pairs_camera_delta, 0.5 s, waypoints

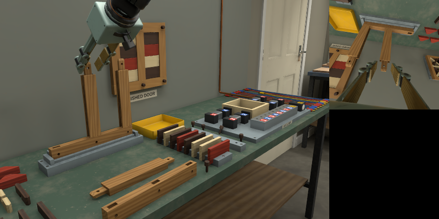R -242 -148 896, -53 44 73, -73 21 -65, 56. Base. Camera 412, -3 -96 -28

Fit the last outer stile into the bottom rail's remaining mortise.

position x=+44 y=+16 z=-45 rotation rx=+7.7 ry=-0.6 rz=-11.8 | base forward=+0 left=+0 turn_left=+0.0
